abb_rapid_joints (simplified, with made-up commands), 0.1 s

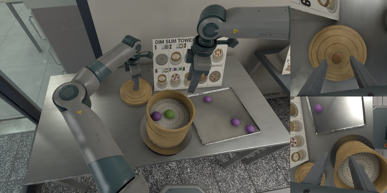R joints 132 3 -110 86 -47 80 -12, 535 77 296, 0 0 -100, -99 11 0, 53. L joints 98 41 -98 78 97 -88 -37, 706 317 96, 0 0 -100, -96 -27 0, 58. Torso joints 580. Base. Camera 122 256 802, 57 1 -82, 0 -100 -1
T_ROB_R: MoveAbsJ [131.5,3.5,-109.8,85.9,-46.9,80.2,-12.4], v10, fine, tool0;
T_ROB_R: g_MoveTo 52.7;
T_ROB_L: MoveAbsJ [98.4,40.7,-98.1,78.4,96.6,-88.3,-37.2], v10, fine, tool0;
T_ROB_L: g_MoveTo 58.4;
Set_torso [580.2];
Set_base [0.0,0.0,0.0];

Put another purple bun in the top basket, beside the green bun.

T_ROB_R: MoveAbsJ [129.1,8.7,-114.0,88.3,-50.0,77.8,-10.2], v300, fine, tool0;
Set_base [-0.1,0.2,0.0];
